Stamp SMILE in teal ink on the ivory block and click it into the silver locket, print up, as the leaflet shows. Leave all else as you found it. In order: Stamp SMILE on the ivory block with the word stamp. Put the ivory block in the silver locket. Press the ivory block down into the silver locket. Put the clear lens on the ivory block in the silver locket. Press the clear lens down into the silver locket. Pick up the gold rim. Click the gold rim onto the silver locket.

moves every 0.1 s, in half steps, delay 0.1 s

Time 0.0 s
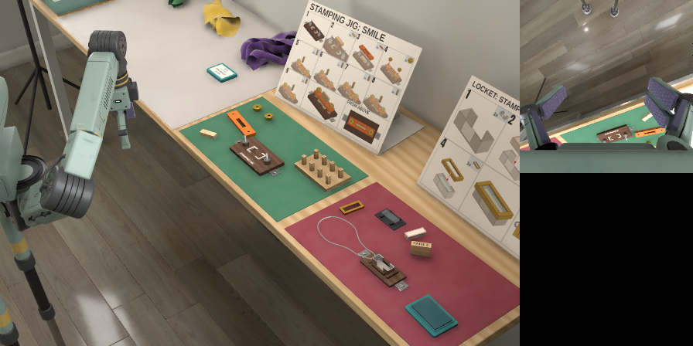C537 R405755631500600500488500599120e385738554

hold
B502498500
B507494500
B515488501
B523482502
B531476502
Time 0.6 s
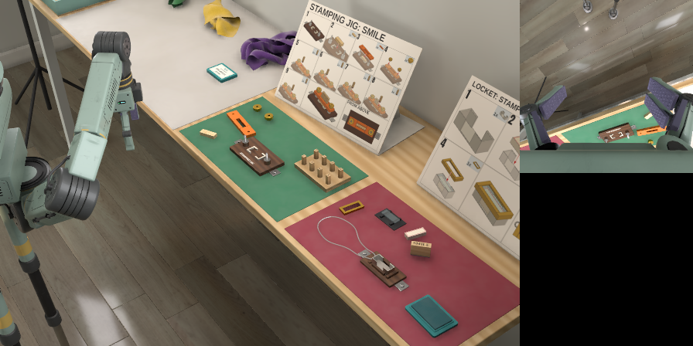C537 R409754628500600500488500599120e388738553

B537472502
B543467503
B547464503
B551460504
B554458504
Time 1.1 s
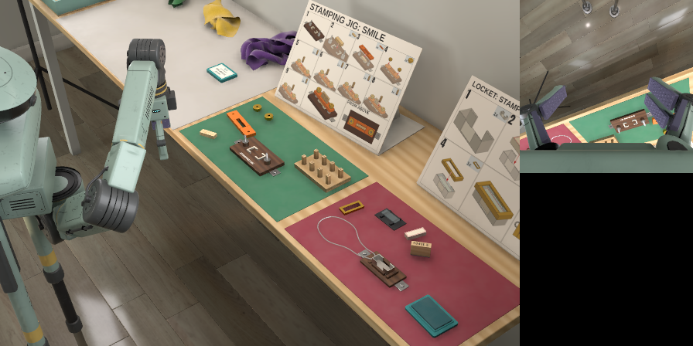C537 R431754616500600500487500599120e410738541

B555457504
B556456503
B556457503
B555458504
B551460504
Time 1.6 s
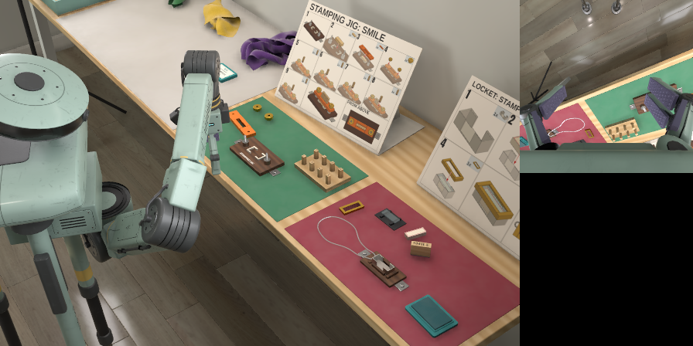C537 R463755599500600500486500599120e442738524

B547463503
B541467502
B536472502
B530477502
B523482502
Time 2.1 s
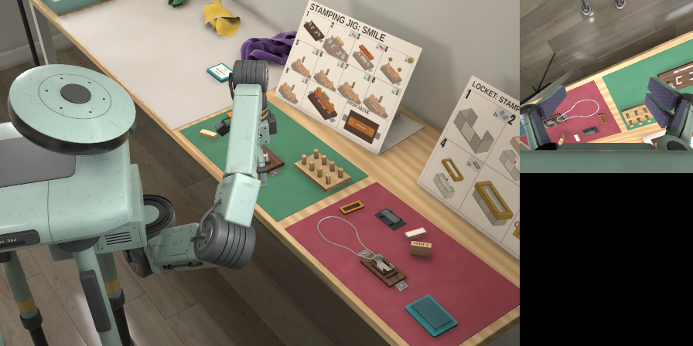C537 R486755587500600500485500599120e469738510

B515488501
B507494501
hold
hold
hold
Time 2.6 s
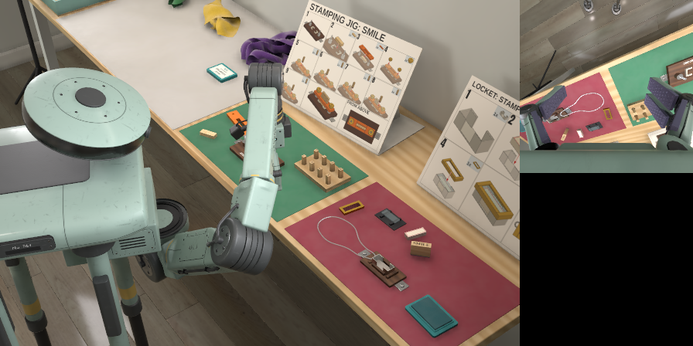C537 R493755583500600500484500599120e477738506

hold
R510502497500512500460
R521502491500528500460
R536504483500548500460
R548506478500564500460e479492493
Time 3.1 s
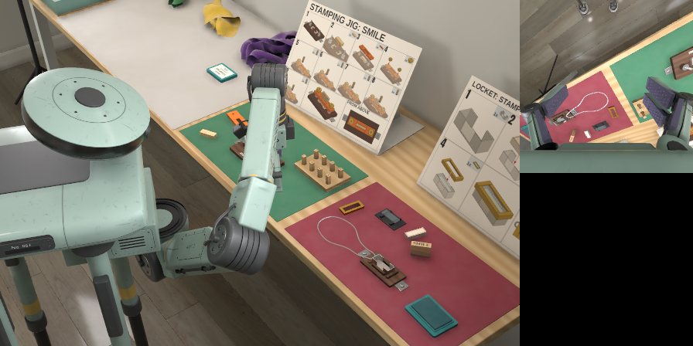C537 R496755582500600500498500600113e476737505

R559508474500580500460e489498493
R567508471500588500460e499502496
R569508469500590498460e502502498
R571510469500594498460e504504499
R569510471500592498460e506504503
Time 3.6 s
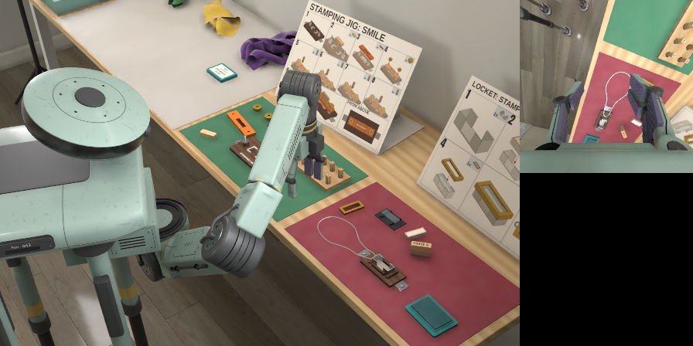C537 R513757575500600500567500574069e473736504

R569510471500592500466e511504505
R567510471500590500500e513504506
R569510469500592498500e515504506
R569512469500592498500e515504510
R569512471500592498500e518504512
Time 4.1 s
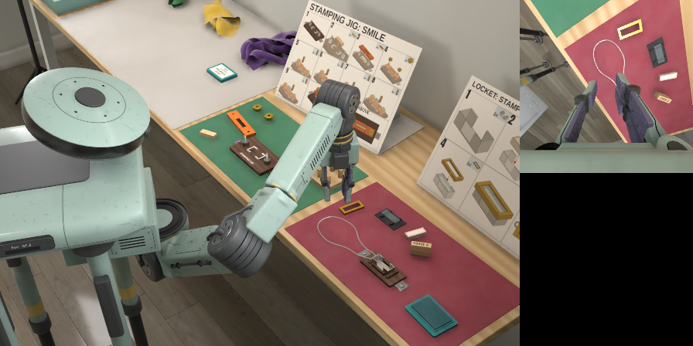C537 R531760567499600500600501500030e476737506

R571512471500594498500e520504516
R571512471498594498500e522504517
R569514471500592498500e522504517
R569516471500594498500e525504519
R569518471500592498500e525504523
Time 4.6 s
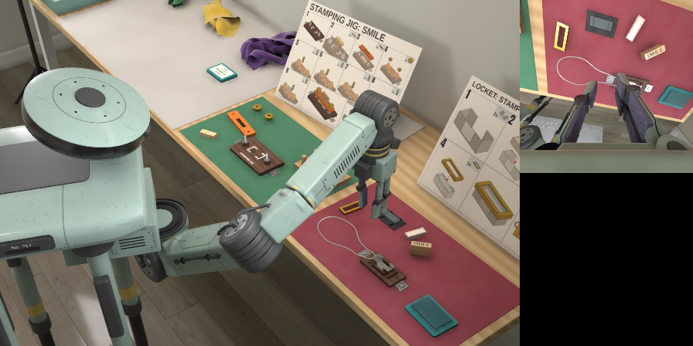C537 R549763559500600500566500425030e482738510

R567518471500590498500e525504525
R567520471500588498500e528504527
R563522476500584498500
R554526479500572498500
R540528485500554498500
